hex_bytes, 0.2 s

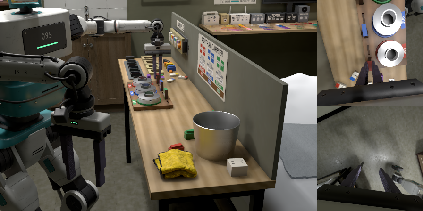R -176 478 753, 0 100 0, -93 0 37, 70. L -7 548 1823, 0 100 0, -99 0 -16, 13. Base. Camera 606, 0 36 93, 100 0 0

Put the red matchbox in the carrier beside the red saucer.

80080080080080080073F800800800800800800C77800800800
